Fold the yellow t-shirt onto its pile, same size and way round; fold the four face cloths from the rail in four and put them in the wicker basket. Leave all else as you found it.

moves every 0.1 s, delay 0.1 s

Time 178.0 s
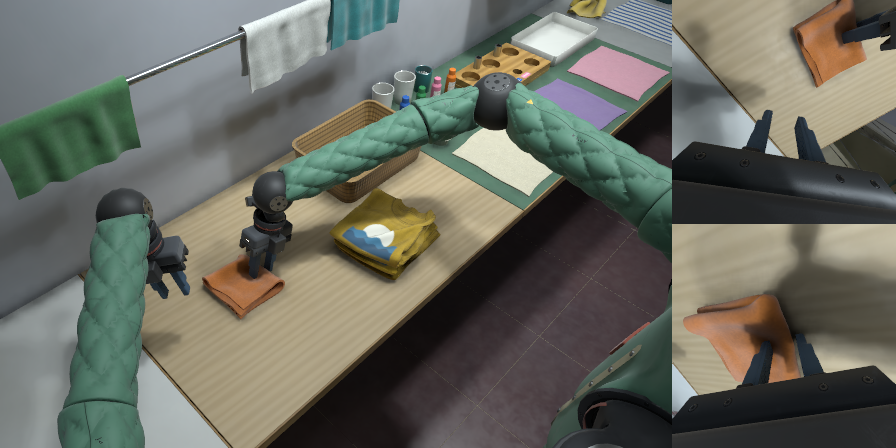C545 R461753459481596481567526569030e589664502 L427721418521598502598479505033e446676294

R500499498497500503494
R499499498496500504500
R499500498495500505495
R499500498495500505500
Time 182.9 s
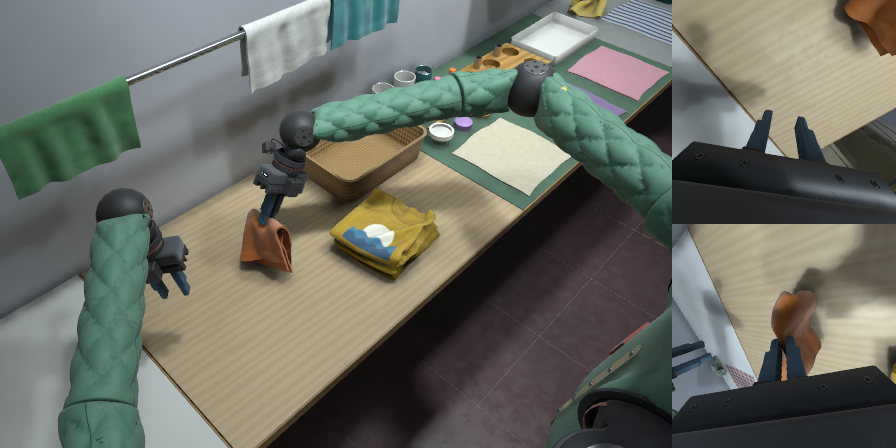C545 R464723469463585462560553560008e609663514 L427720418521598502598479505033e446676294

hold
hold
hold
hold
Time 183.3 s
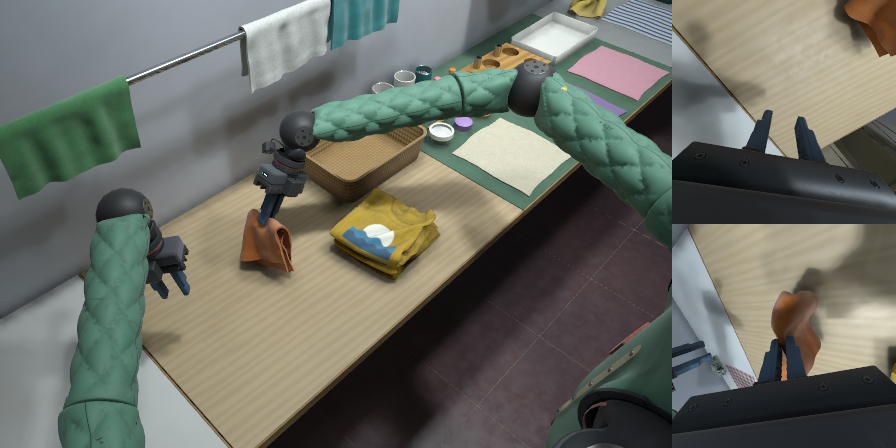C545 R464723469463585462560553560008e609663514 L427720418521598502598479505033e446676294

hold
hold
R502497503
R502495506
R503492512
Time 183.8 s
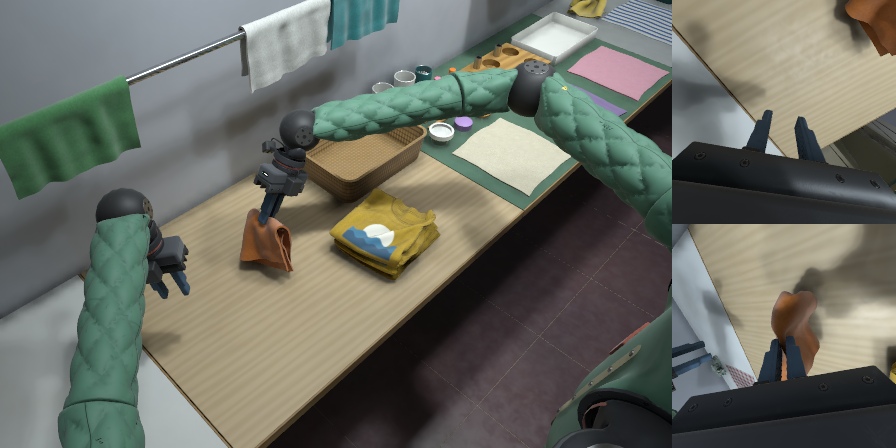C545 R464723470463585462560553560008e610663514 L427721418521598502598479505033e446676294

R504489518e498501499
R505487523
R506486526
R507487527
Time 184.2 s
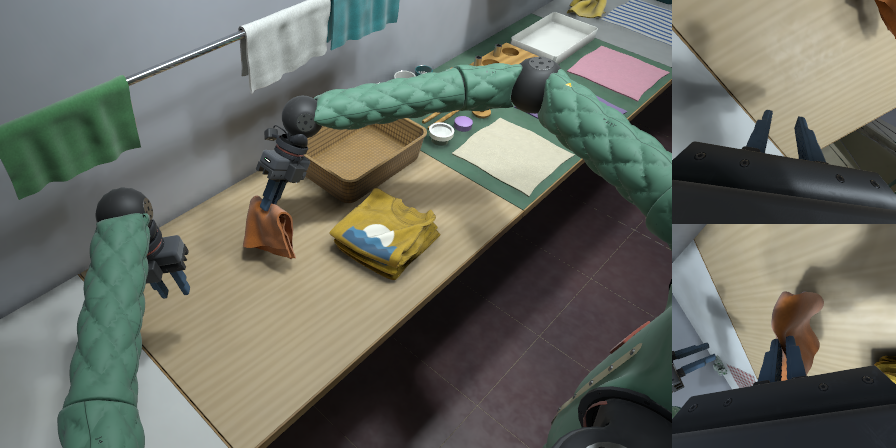C545 R465719478463585462560553560008e612662515 L427720418521598502598479505033e446675294

R508487527
R509488527e501501501 Le500503508
R511490527501500500500
R513491526
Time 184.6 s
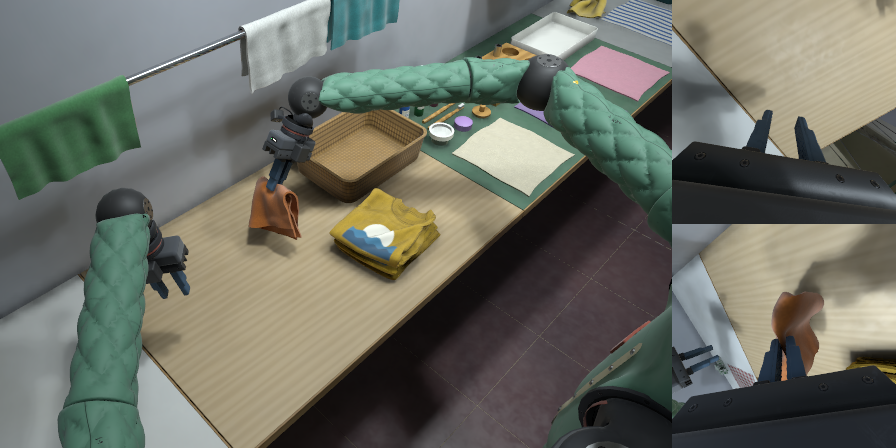C545 R468715489463585462559553560008e616661516 L427720418521598502598479505033e446675294

R515494526
R517495525
R519497525e509505503 Le500503508
R520498524e510506503
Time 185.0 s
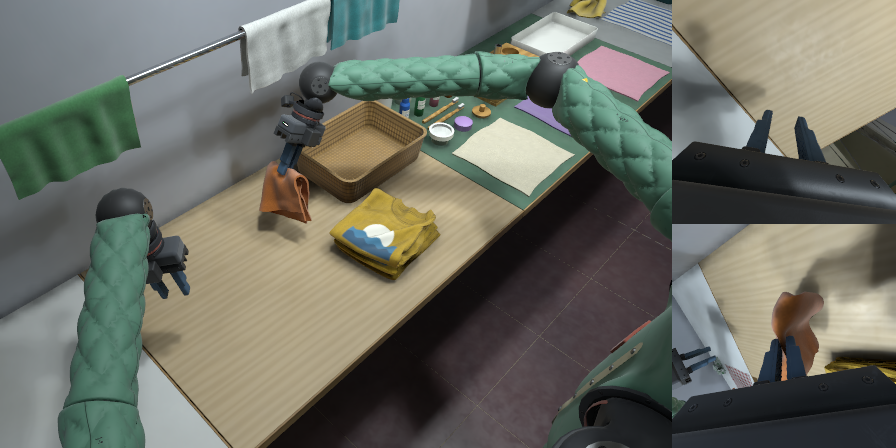C545 R474713500463585463560553561008e621661518 L427721418521598502598479505033e446675294

R520498524e509506503 Le500503508
R520499524e508507502 Le500503508
R520499524e507506502
R520498524e507507502
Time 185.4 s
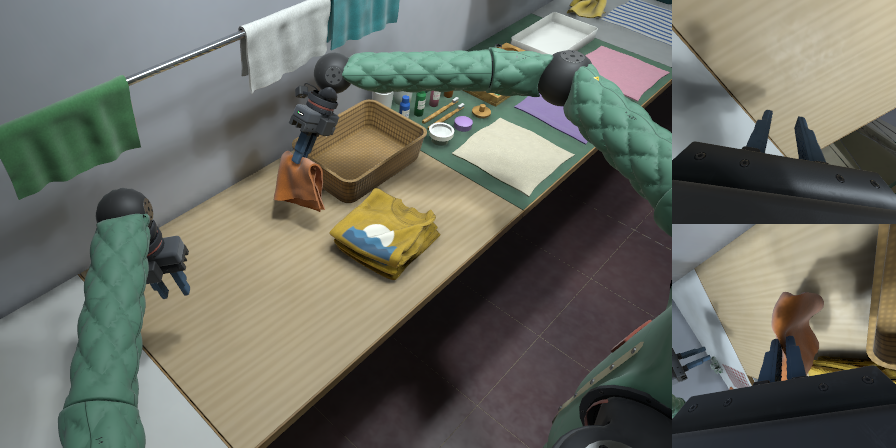C545 R482713510463585463560553561008e629661521 L427720418521598502598479505033e446675294

R520498524e506508502
R519498524e506505501
R520499523
R520498524
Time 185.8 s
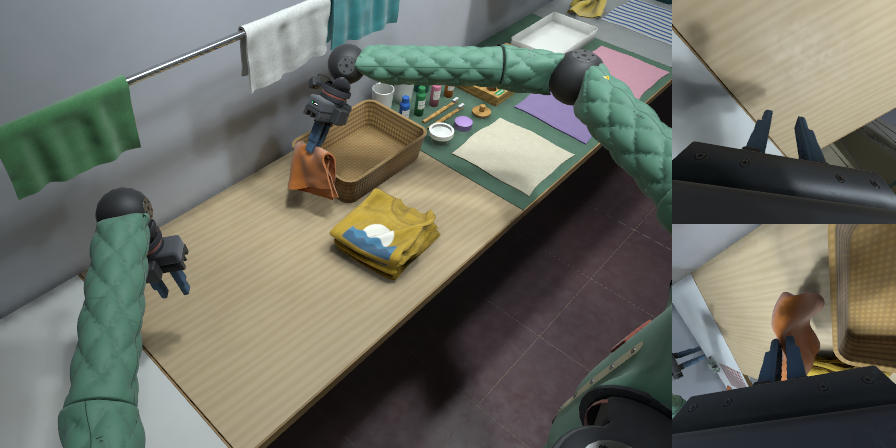C545 R489713520463585463559553561008e635662522 L427720418521598502598479505033e446675294

R519498524
R520500523
R522502523501500500500e505504501 Le500503508
R521504522501500499500
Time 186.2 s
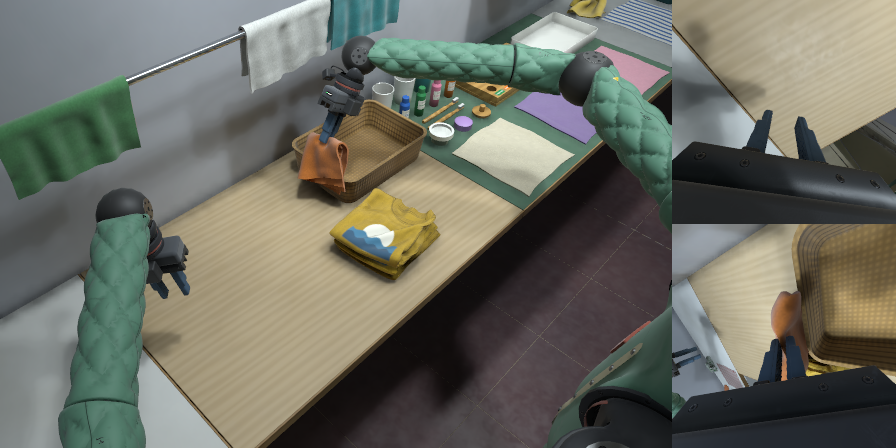C545 R497713530463585463560552561008e642663524 L427721418521598502598479505033e446676294

R522505522501500499500
R521508520
R521509520501500499500
R521511520502500498500e501506500
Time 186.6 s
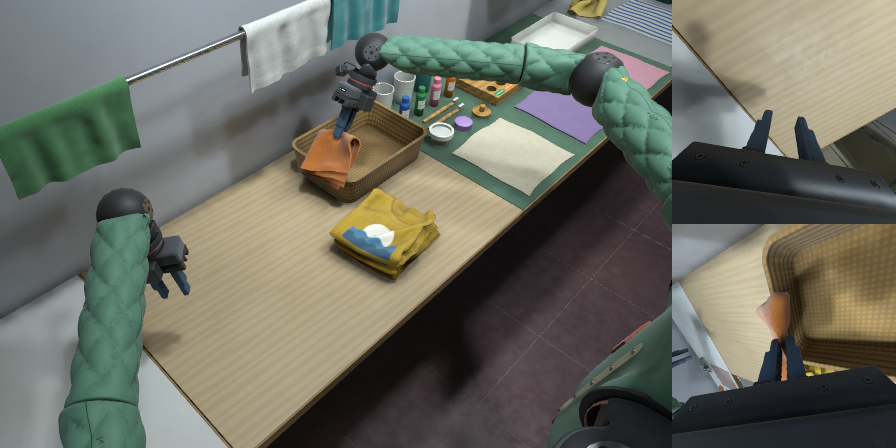C545 R505716539464586464560551562008e648664525 L427720418521598502598479505033e446676294

R520511520503500497500e498502500
R520513520504500496500
R519515520505500496500
R518517520505500495500
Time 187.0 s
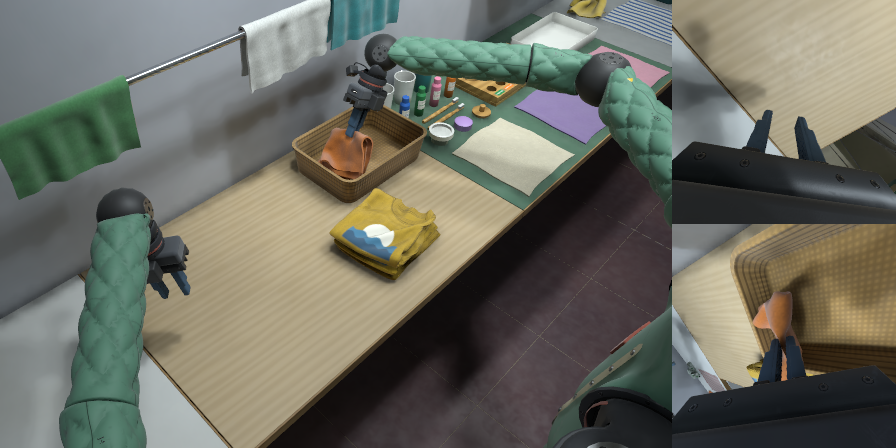C545 R513722548468589468562545564008e652664525 L427720418521598501598479505033e446676294

R518518519505500495500
R517518518505500495500
R517518519506500494500e489501499
R517518519507500493500
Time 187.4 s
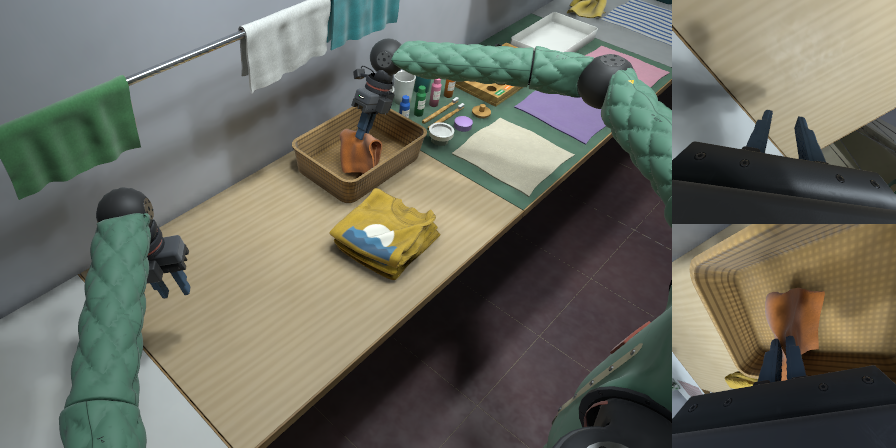C545 R520730556474593474565537567008e653666525 L427720418521598501598479505033e446676294

R517518519507500493500
R517518519507500493500
R517518519507500493500
R518518520508500493500
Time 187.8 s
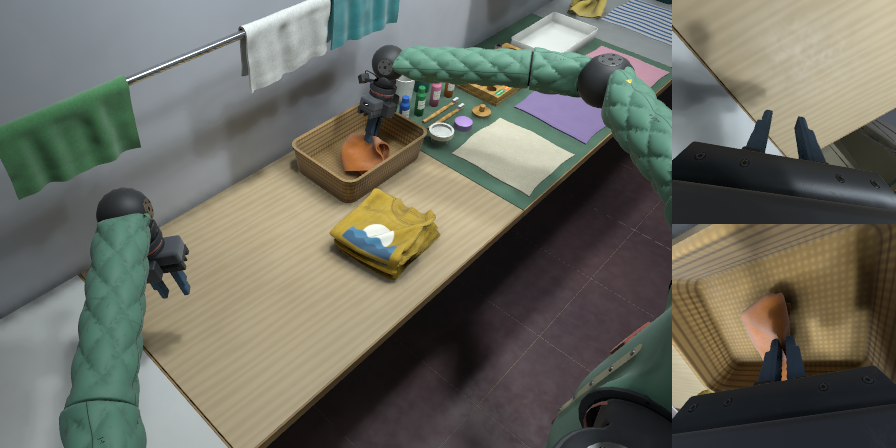C545 R527738565484597483568524570008e653665525 L427720418521598501598479505033e446676294

R518518519508500493500
R517516517508500493500e484502499
R514514514506500494500
R510508510505500496500
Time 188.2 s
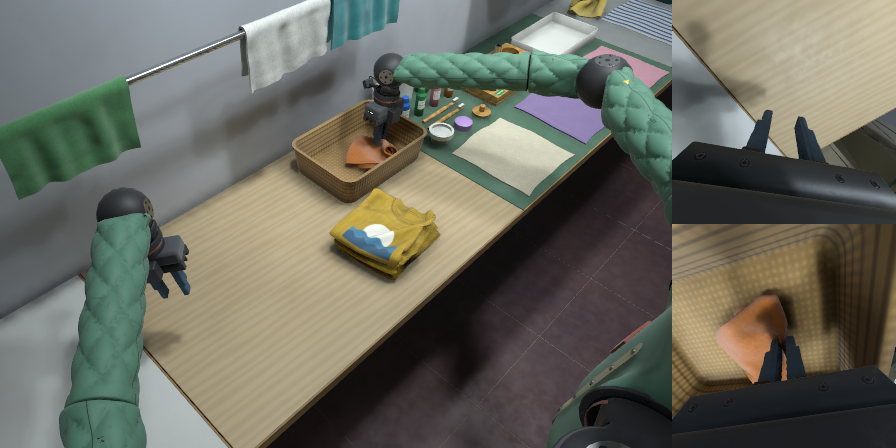C545 R533746572493599493569510571008e652665525 L427720418521598501598479505033e446676294

R508506506503500497500
R504501503
R502499501501500499500
hold
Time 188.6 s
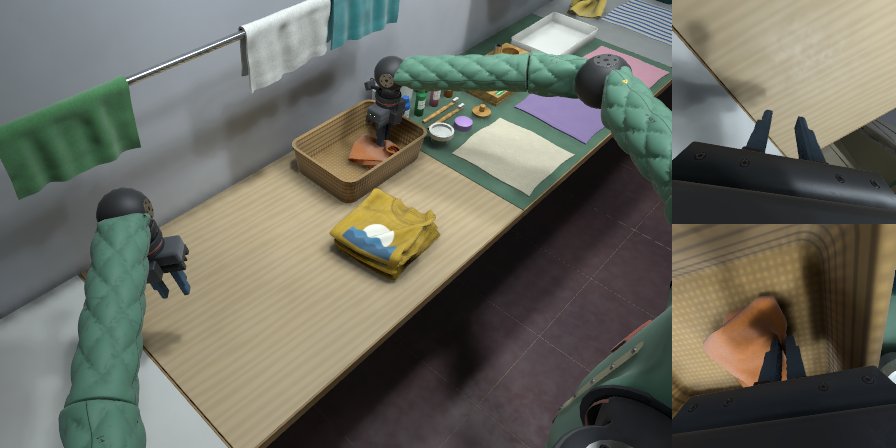C545 R536749575496600496570506572008e652665525 L427720418521598501598479505033e446675294

R500498499
hold
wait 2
R500499498
hold
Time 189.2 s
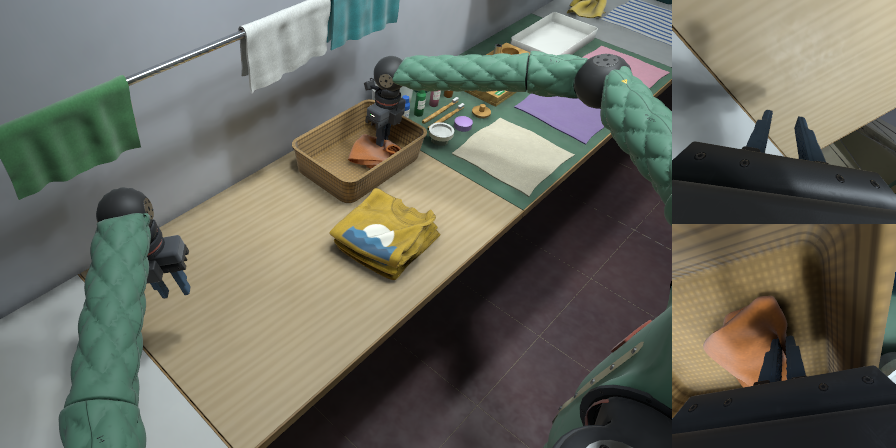C545 R535749575496600496570505572008e651665525 L427720418521598501598479505033e446675294

hold
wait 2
R500496499500501501500
R500494497499501502500
R498490494497500503500
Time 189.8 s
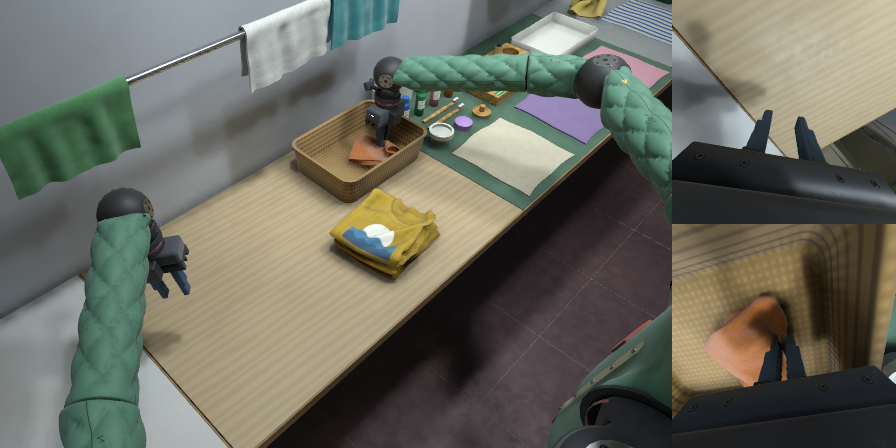C545 R535748574496600496570506571008e652665525 L427720418521598501598479505033e446675294

R497487492495500505500
R495483490493500506500
R494481488492500507500
R491480486492500508500
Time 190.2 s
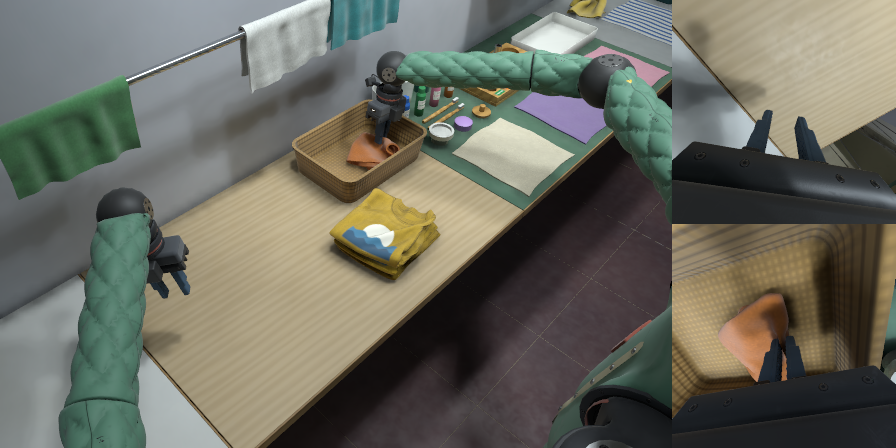C545 R534744572489599490569515571008e654666525 L427720418521598501598479505033e446675294

R491480486492500508500e494504500 Le500503508
R490480486493500507500
R489479486493500507500
R488480485493500507500
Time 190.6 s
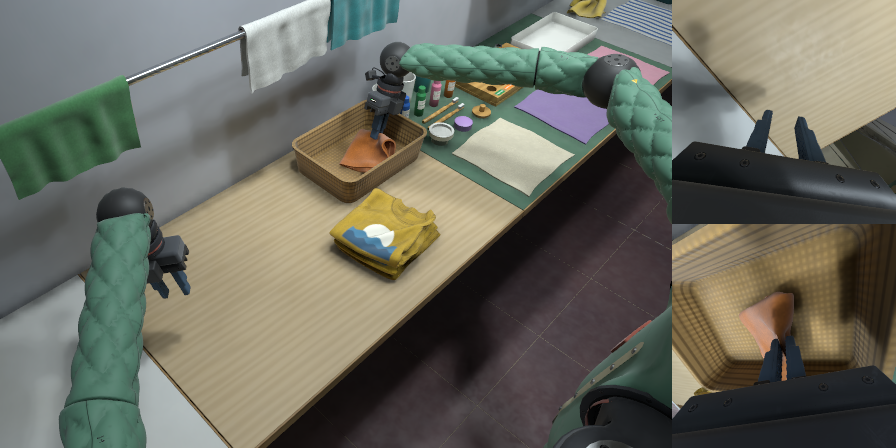C545 R529736566479596479567529568008e656665525 L427720418521598501598479505033e446675294

R489481485494500506500
R488481484494500506500
R487482484494500506500
R486484483494500506500e487506499
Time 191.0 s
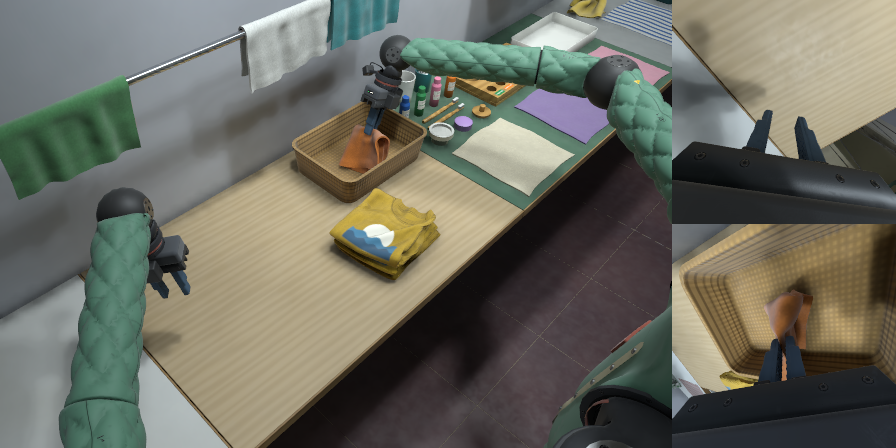C545 R524729560471591471564541565007e657666525 L427720418521598501598479505033e446675294

R485485482494500506500e486505499
R485485481494500506500e486507499
R485486482495500506500e486507499
R485489482495500505500e486507498
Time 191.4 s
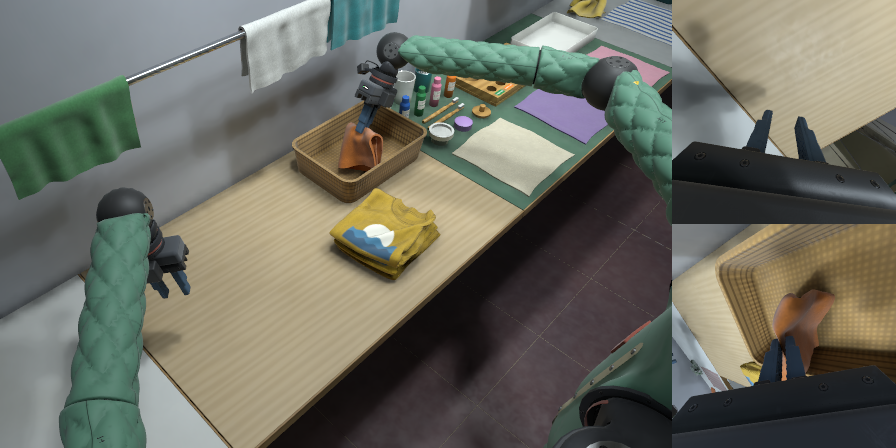C545 R518723553464586464560551561007e656667525 L427720418521598501598479505033e446675294

R485490482495500504500e484509498
R485491483496500504500e484509498
R488494485497500504500e484508499
R491494490498500503500
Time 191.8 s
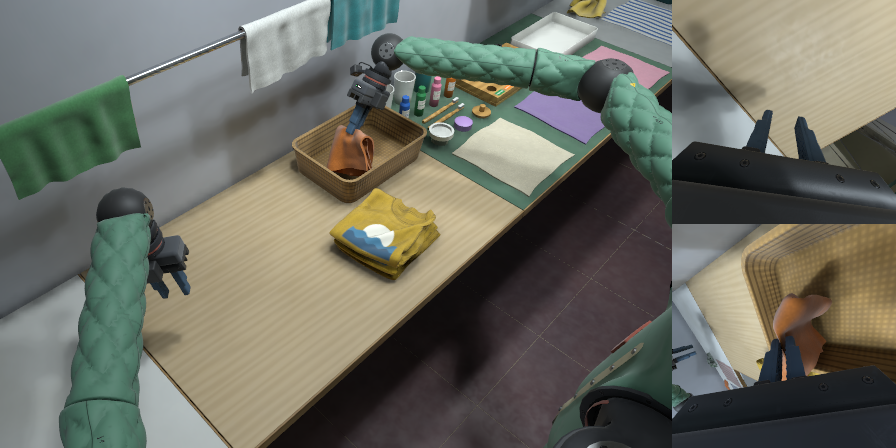C545 R512720546459581458557558558007e654669525 L427721418521598501598479505033e446676294

R495496493
R498497496499500501500
hold
R502498500499500501500
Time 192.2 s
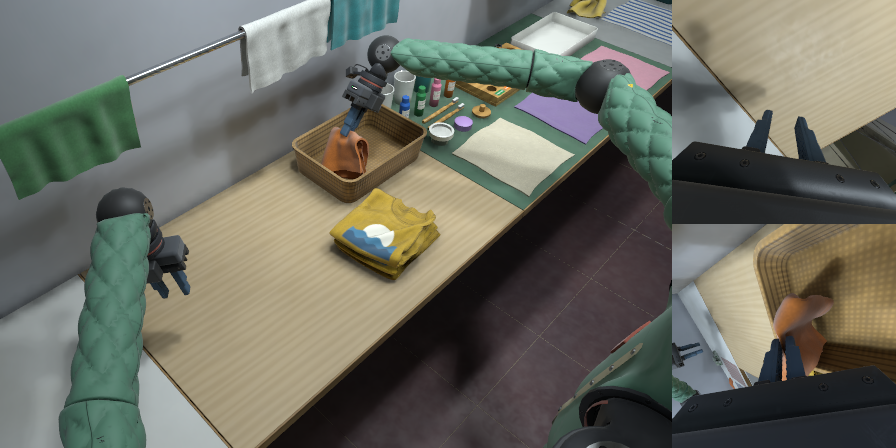C545 R509718543457579457556561556007e653669525 L427720418521598501598479505033e446676294

R501498500
hold
hold
hold
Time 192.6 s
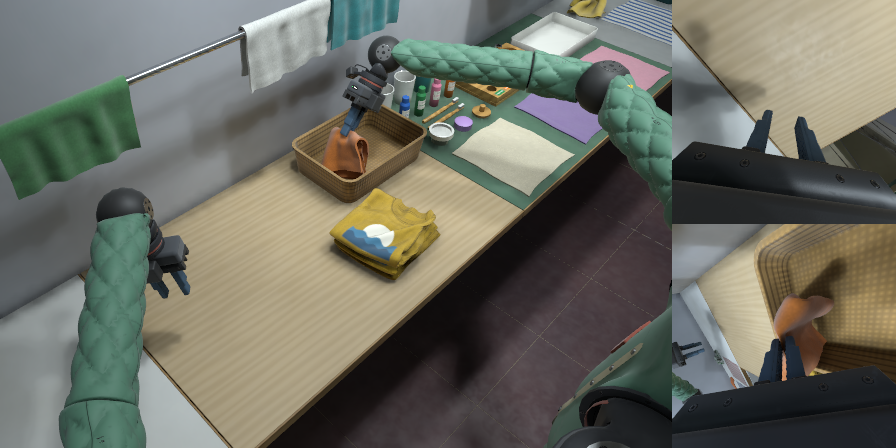C545 R509718543457579456555562556007e653669525 L427720418521598501598479505033e446676294

hold
hold
hold
hold
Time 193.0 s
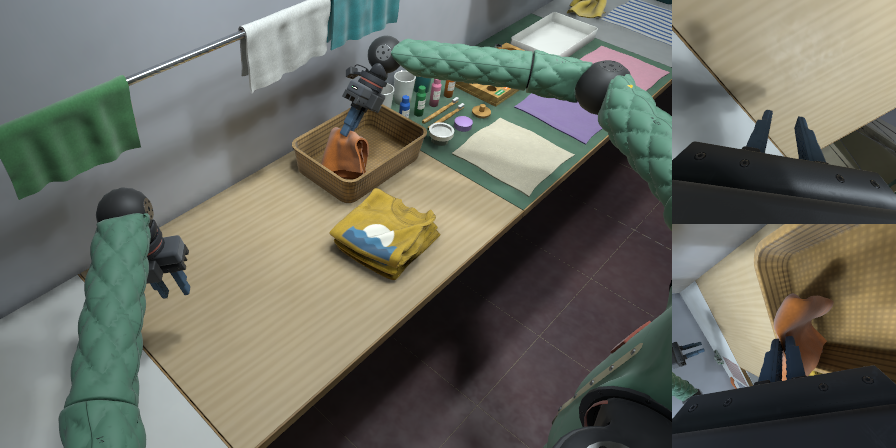C545 R509718543457579456555562556007e653669525 L427720418521598501598479505033e446676294

hold
hold
hold
hold
R501496499
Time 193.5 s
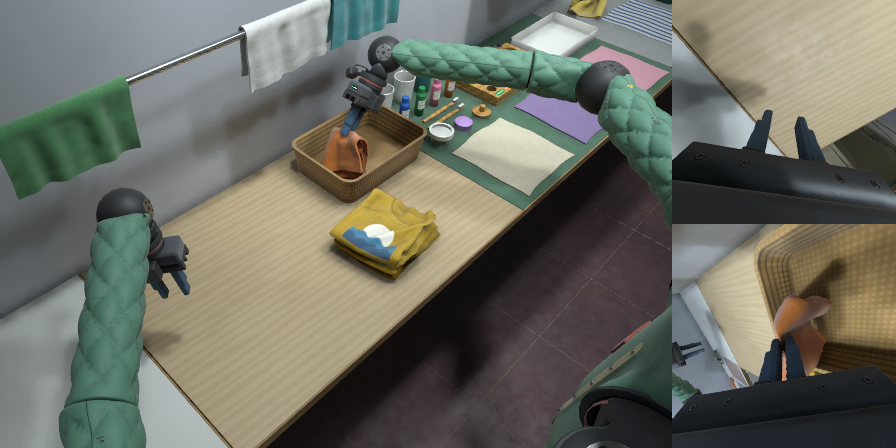C545 R509718543457579456555562556007e653669525 L427720418521598501598479505033e446676294

R501492498
R500487498
R499482497
R497478495
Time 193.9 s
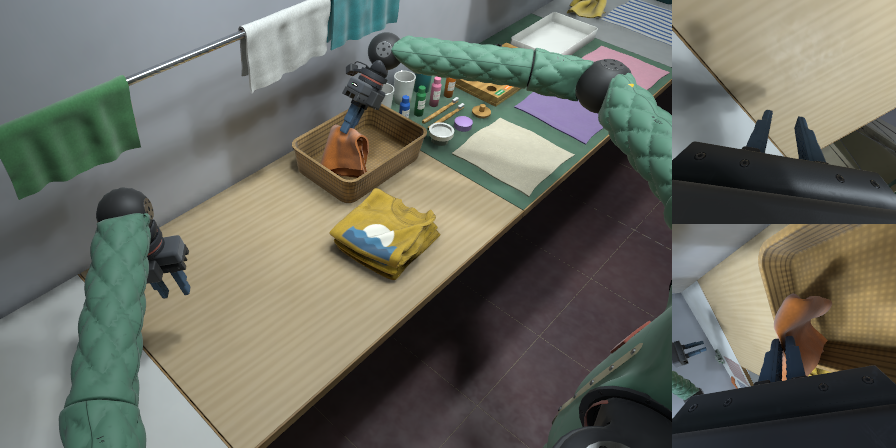C545 R508715543457579456555562556007e653668525 L427720418521598501598479505033e446676294

R496476492e486492499
R495477490
R493477489500499501500
R491481486499499501500
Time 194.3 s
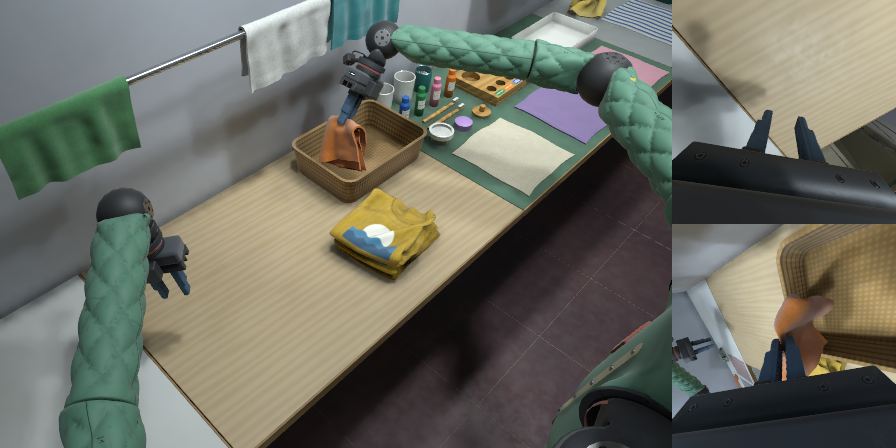C545 R506706540457579456555562556007e652664525 L427720418521598501598479505033e446676294

R488486484
R486490483499500501500
R484492481e478499497 Le500503508
R484493481499500501500
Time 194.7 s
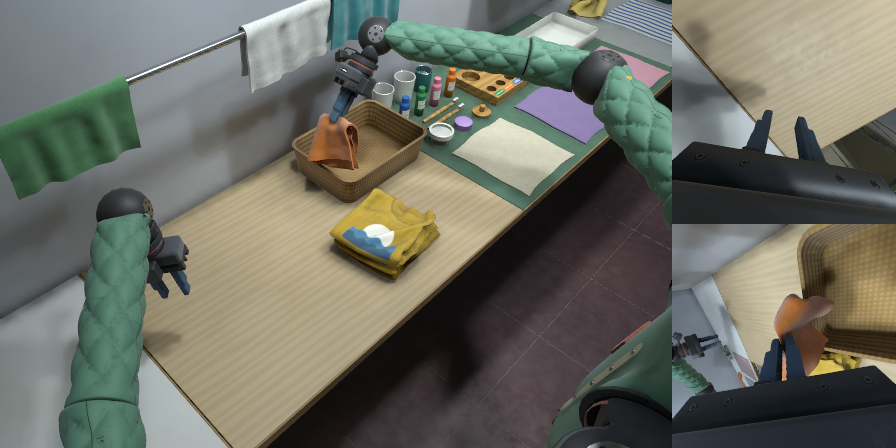C545 R501701533456578455554563556007e649663525 L427720418521598501598479505033e446676294

R484493481499500501500
R484496482499500501500
R484498484499500502500
R487505488498500503500
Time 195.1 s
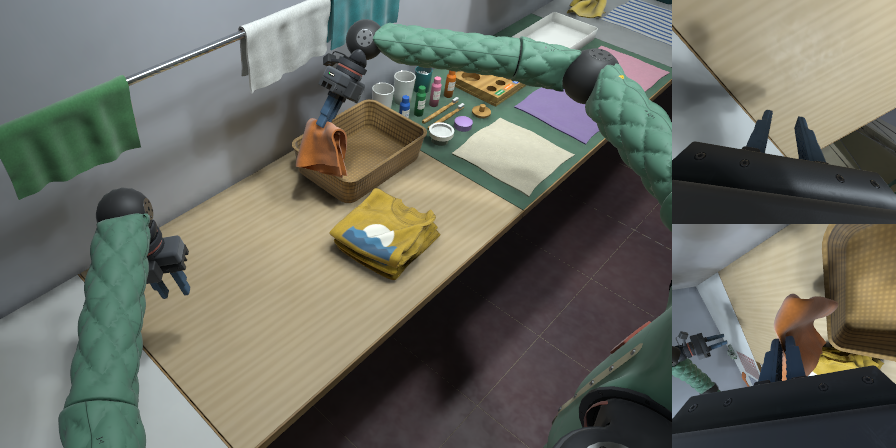C545 R493700526456577454554564555007e643662524 L427720418521598502598479505033e446676294

R491513492497500503500e485516497
R495520496497500503500e486516498
R498522498497500503500
R500522500497500503500
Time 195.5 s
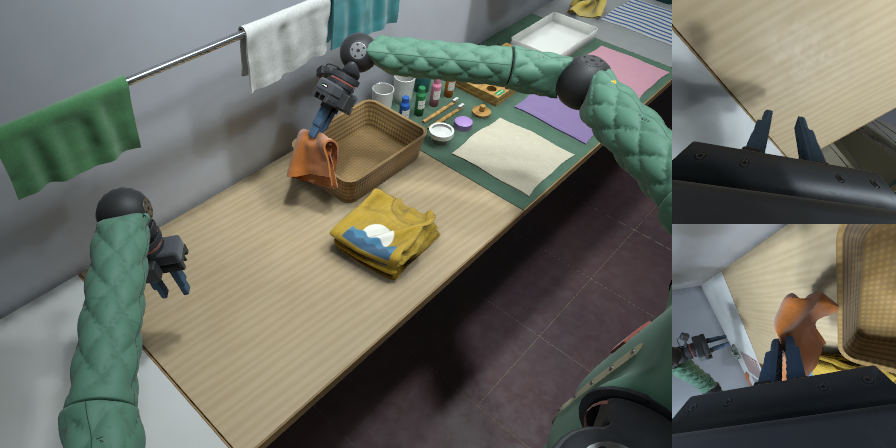C545 R489707523453574451551568553007e641665523 L427721418521598502598479505033e446675294

R502520503498500503500
R507518508498500502500
R511514512
R513511515499500501500
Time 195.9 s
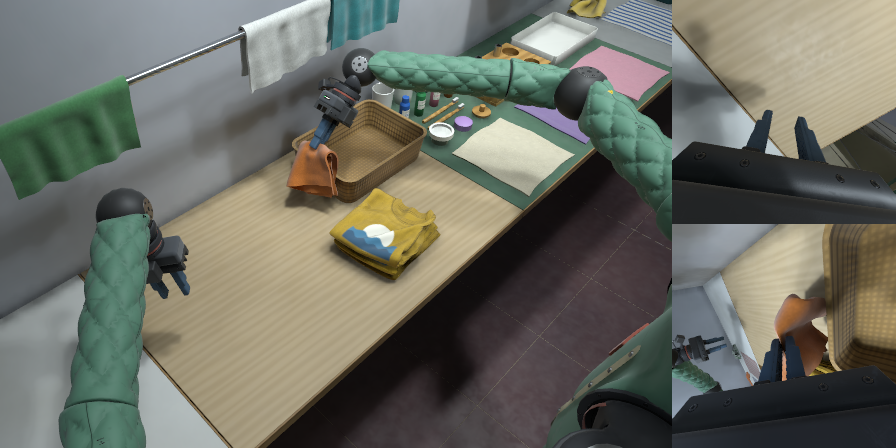C545 R490715525451571449549571551007e642672523 L427720418521598502598479505033e446676294

R514510517499500502500e499510499
R514510518
R514511518
R513513516
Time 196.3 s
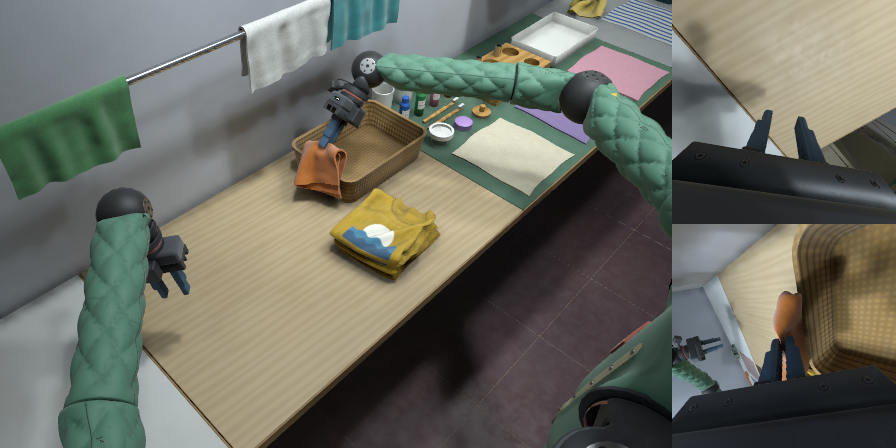C545 R495720532450569449548572550007e645675524 L427720418521598502598479505033e446675294

R513512517
R512512516
R512512516
R511511516501500499500
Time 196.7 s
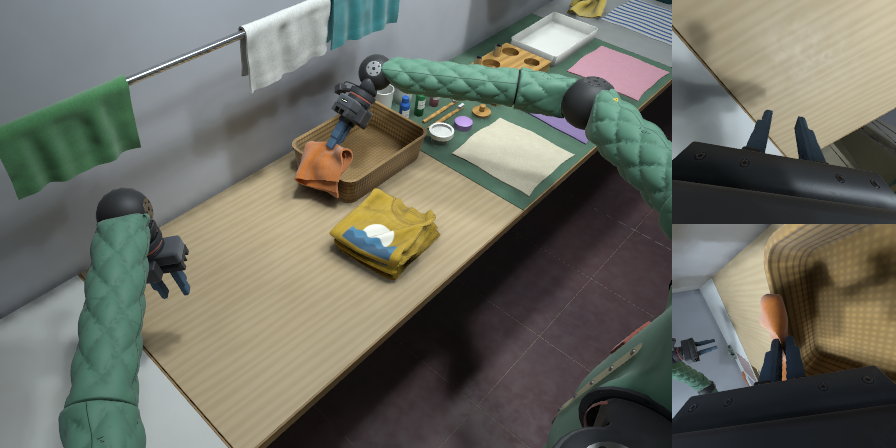C545 R500726539450569448548572550007e648679524 L427720418521598501598479505033e446676294

R510510514
R507507509
R504504505e489503498
R502501502
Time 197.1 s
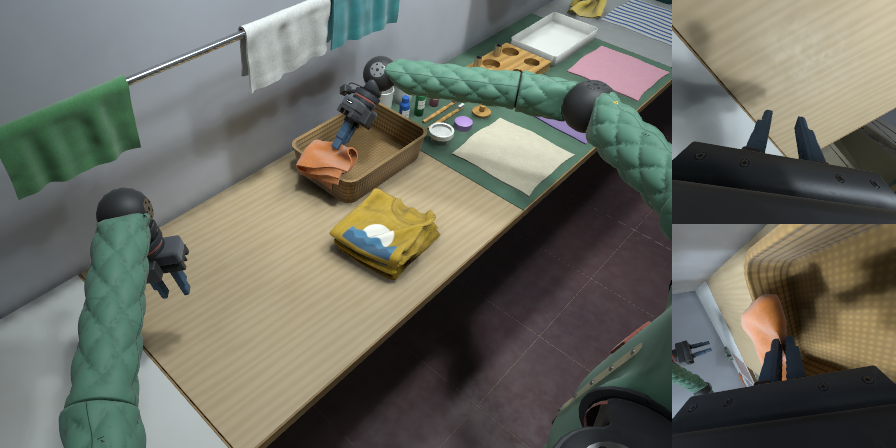C545 R503730544450570449549571550007e649681524 L427720418521598501598479505033e446676294

hold
hold
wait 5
R502499500
R503500502
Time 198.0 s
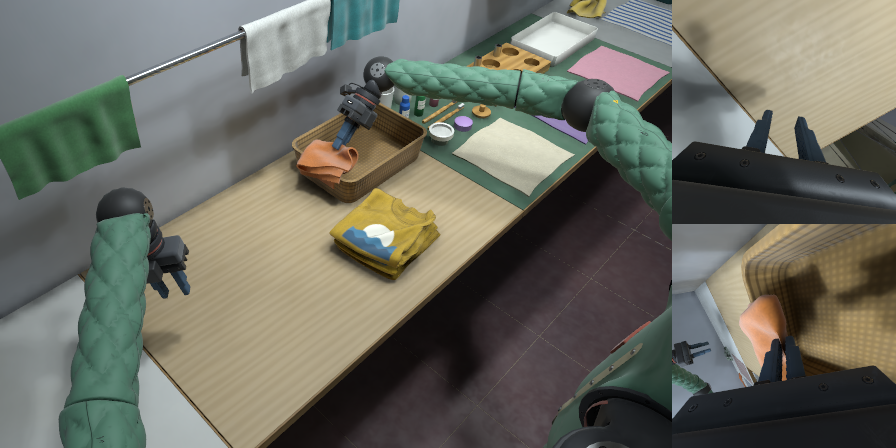C545 R503731545450570449549571551007e648680524 L427720418521598501598479505033e446676294

R505502504
R506504506
R507506507501500499500
R507507508
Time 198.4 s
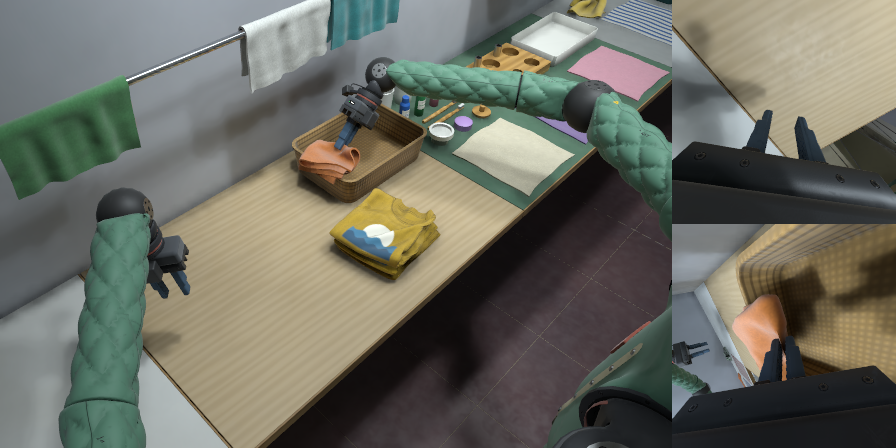C545 R505732547450570449549571551007e649681524 L427720418521598501598479505033e446676294

R508507509
R508507509
R508507508501501499500
R508508508
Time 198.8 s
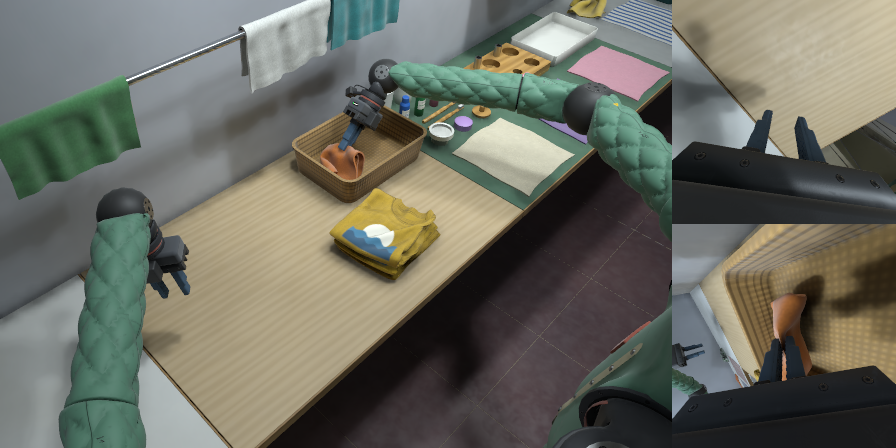C545 R508736551451571450550570551007e650682524 L427720418521598501598479505033e446676294

R508508508
R508508508501500499500
R508508508
R508509507502500499500e487504499
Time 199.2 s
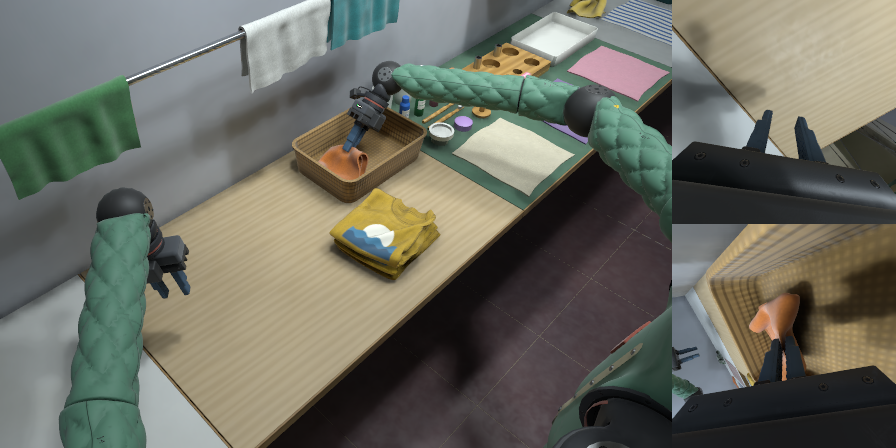C545 R511740554452573451551569552007e650684524 L427720418521598501598479505033e446676294

R508509507502500499500e487503499
R508508507502500498500
R509509508502500498500
R508508508502500498500
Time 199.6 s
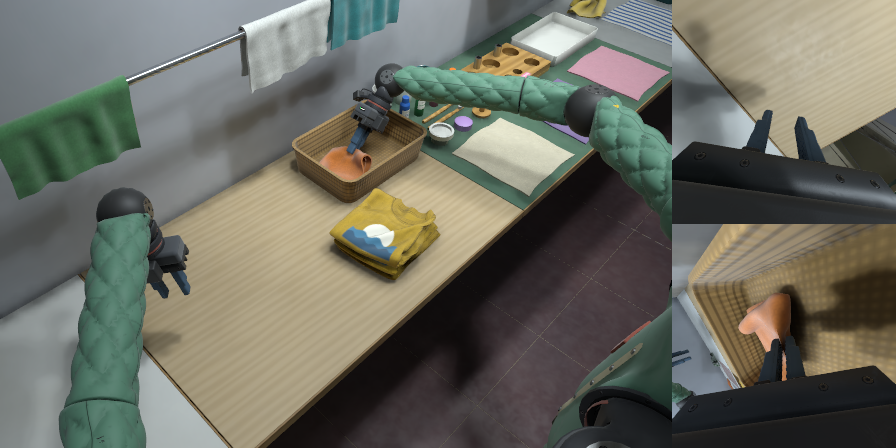C545 R514744558454575453553566553007e651683524 L427720418521598501598479505033e446676294

R509507508503500497500
R510507508504500496500
R510505508504500496500
R508504507503500497500
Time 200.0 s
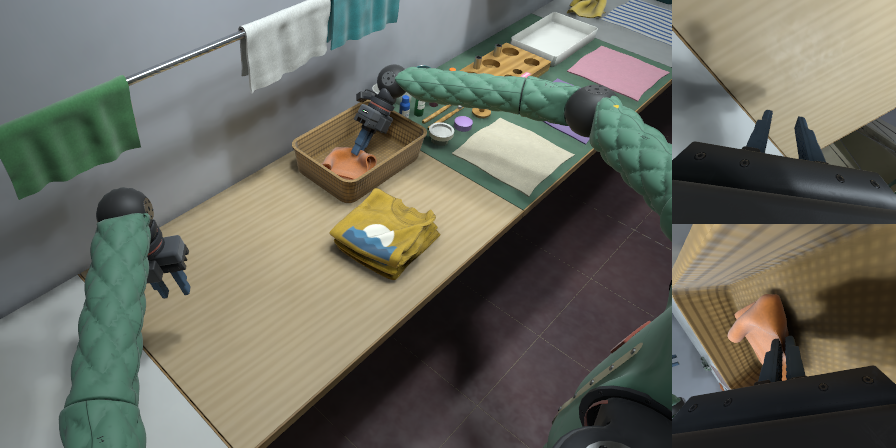C545 R517748561457579456555562556007e651684524 L427720418521598501598479505033e446676294

R506503505502500498500
R504501502502500499500
R503500500501500499500
R502499500
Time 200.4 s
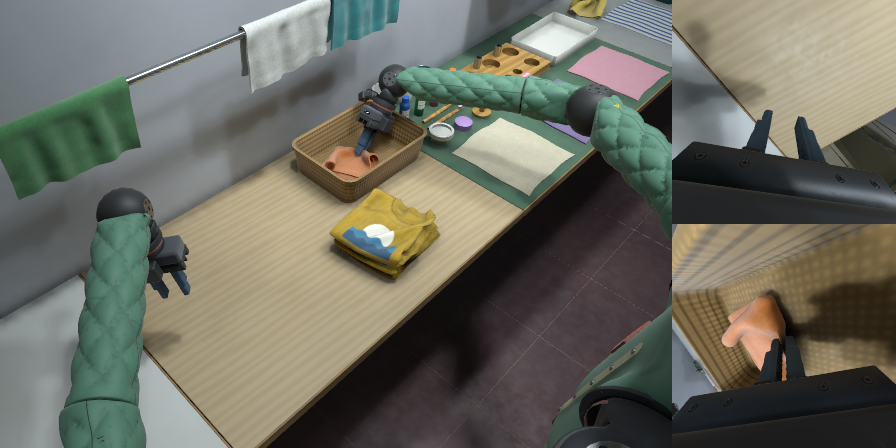C545 R519749563458581458556559558007e651683524 L427720418521598501598479505033e446676294

hold
hold
R501500500500500500505
R502501501501500500511
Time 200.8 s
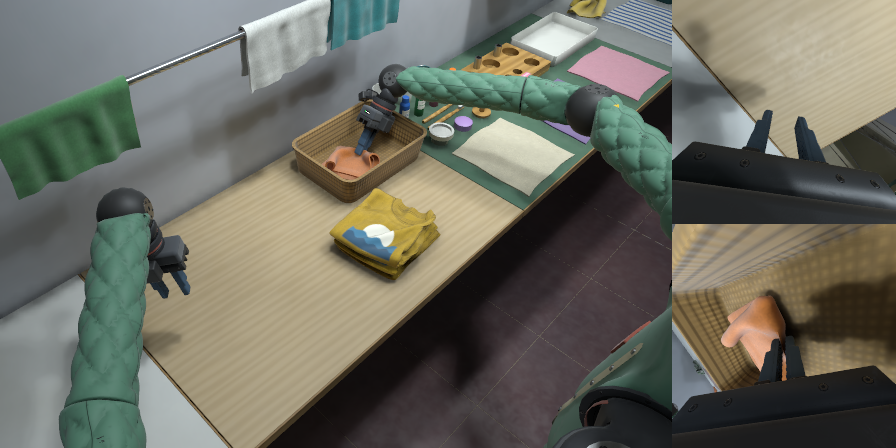C545 R519750564459581458557559558007e651683524 L427720418521598501598479505033e446676294

R502501501
R503500501501500500506
R503500501502500498500
R504500502505500495506
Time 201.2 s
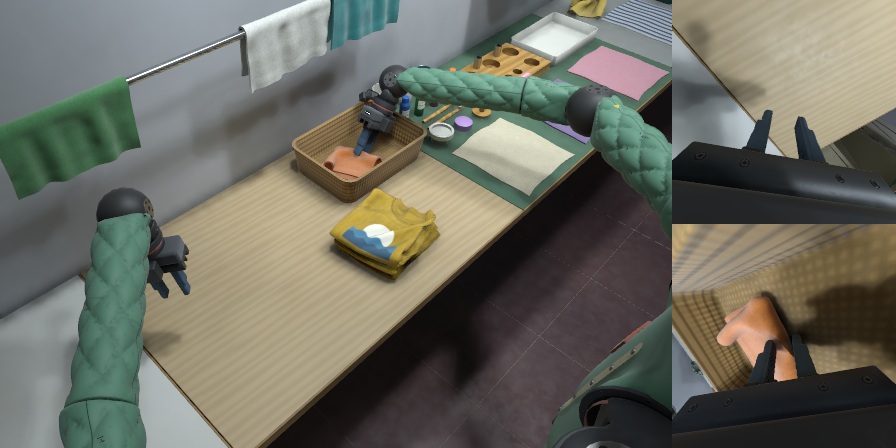C545 R520751565459581459557558558024e652683524 L427720418521598501598479505033e446676294

R503499501507500493500e481490500
R503500502509500492505
R503499502508500492500
R503499501506500494500
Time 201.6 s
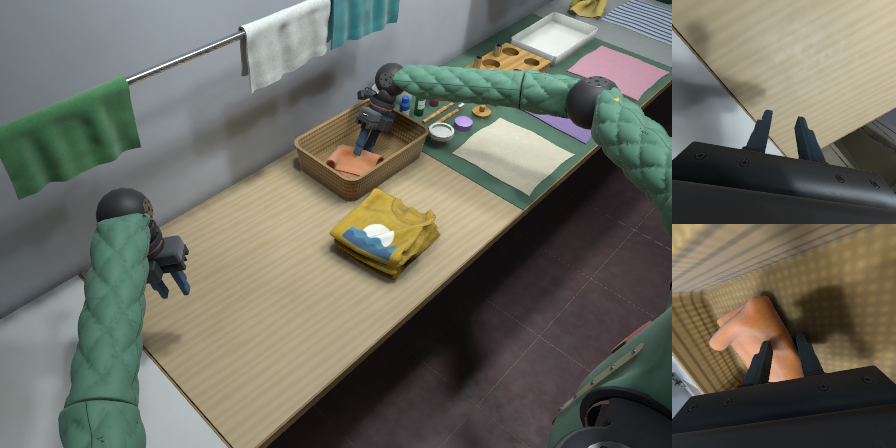C545 R521751565468589468562546564034e650679524 L427720418521598502598479505033e446675294

hold
hold
R502496501
R502493501
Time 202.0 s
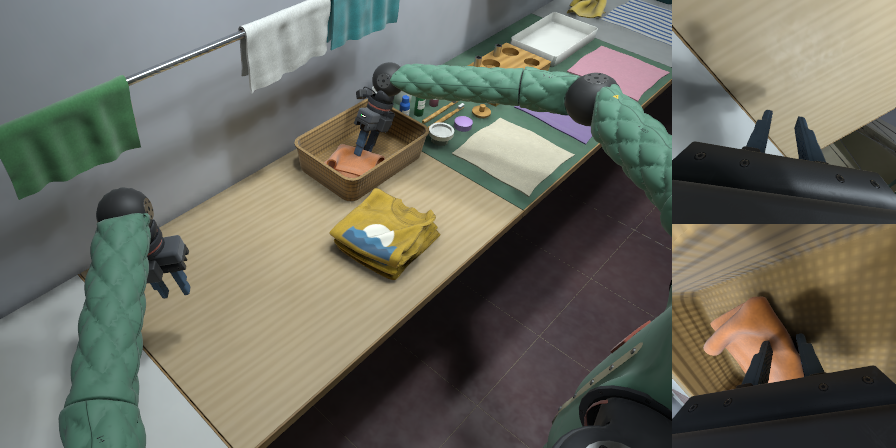C545 R521751566471591471564541565035e649676524 L427720418521598501598479505033e446675294

R503489502
R504485502
R504481502
R503478500501500499500
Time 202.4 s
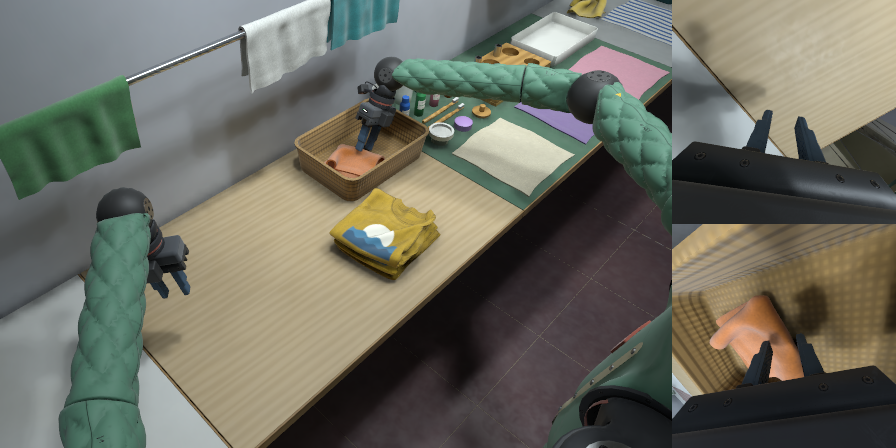C545 R522747567471591471564541565035e650675524 L427720418521598501598479505033e446675294

R502477498
R501477497502500498500e490491499
R500478496e489489499
R499478494501500499500
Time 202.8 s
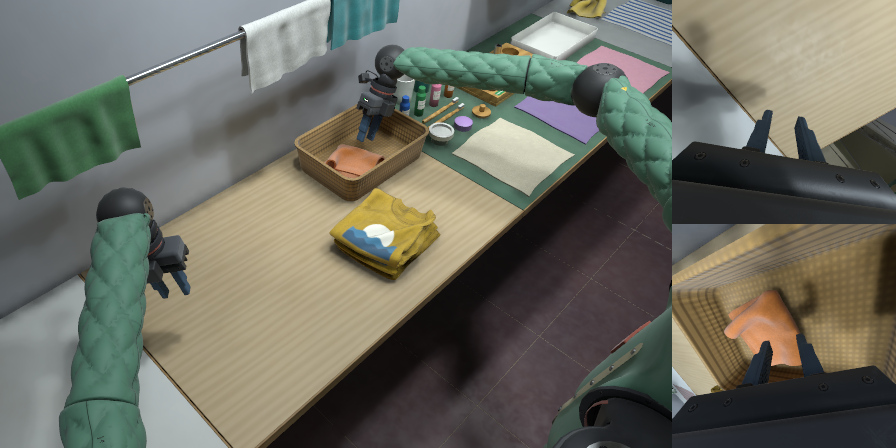C545 R523738566473592473565539566035e652671525 L427721418521598501598479505033e446676294

R499477493501500499500
R499480491501500498500
R497480490501499498500
R495481489501500499500
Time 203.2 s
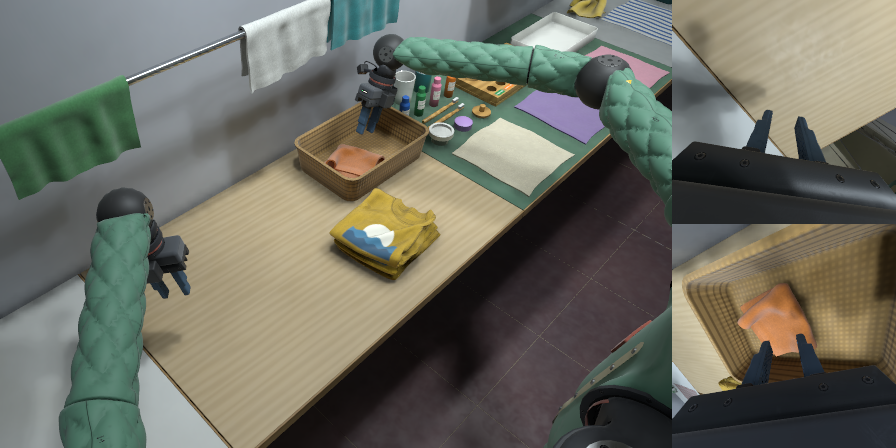C545 R522730564475593474565536566035e652666525 L427720418521598501598479505033e446675294

R495483489501500499500
R497486491501500499500
R498489492
R498492495
